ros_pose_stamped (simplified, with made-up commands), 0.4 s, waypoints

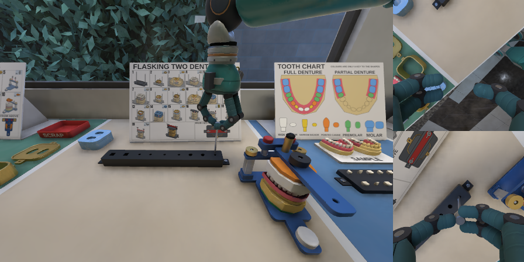R 506 -53 918, 1 0 -100, -70 -71 0, 3, tips 0 -12 129, 12 8 130, -12 9 130. L 328 356 1040, 0 -1 -100, -74 -67 1, 39, tips 0 28 129, 12 -28 130, -12 -28 130. Base. Head 0 28. Camera 200 0 1069, 88 0 -47, 0 -100 0
right_pose: {position: {x: 0.5065, y: -0.0528, z: 0.9182}, orientation: {x: -0.925, y: 0.379, z: -0.006, w: 0.000}}
right_gripper: {position: 0.0028}
right_thumb: {thumb_x: 0.0000, thumb_y: -0.0117, thumb_z: 0.1286}
right_index: {index_x: 0.0115, index_y: 0.0078, index_z: 0.1299}
right_middle: {middle_x: -0.0115, middle_y: 0.0085, middle_z: 0.1300}
left_pose: {position: {x: 0.3280, y: 0.3559, z: 1.0397}, orientation: {x: 0.914, y: -0.406, z: 0.001, w: 0.006}}
left_gripper: {position: 0.0392}
left_thumb: {thumb_x: 0.0000, thumb_y: 0.0285, thumb_z: 0.1291}
left_index: {index_x: 0.0115, index_y: -0.0278, index_z: 0.1305}
left_middle: {middle_x: -0.0115, middle_y: -0.0278, middle_z: 0.1302}
base: {forward: 0.0000, left: 0.0000, turn_left: 0.000}
head: {pan: 0.000, tilt: 0.488}

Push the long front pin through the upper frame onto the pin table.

right_pose: {position: {x: 0.4929, y: -0.0601, z: 1.0171}, orientation: {x: -0.926, y: 0.379, z: -0.005, w: 0.000}}
right_gripper: {position: 0.0000}
right_thumb: {thumb_x: 0.0000, thumb_y: -0.0085, thumb_z: 0.1266}
right_index: {index_x: 0.0115, index_y: 0.0058, index_z: 0.1288}
right_middle: {middle_x: -0.0115, middle_y: 0.0054, middle_z: 0.1281}
left_pose: {position: {x: 0.3279, y: 0.3559, z: 1.0395}, orientation: {x: 0.914, y: -0.406, z: 0.001, w: 0.006}}
left_thumb: {thumb_x: 0.0000, thumb_y: 0.0287, thumb_z: 0.1291}
left_index: {index_x: 0.0115, index_y: -0.0280, index_z: 0.1304}
left_middle: {middle_x: -0.0115, middle_y: -0.0279, middle_z: 0.1301}
base: {forward: -0.0001, left: 0.0000, turn_left: 0.000}
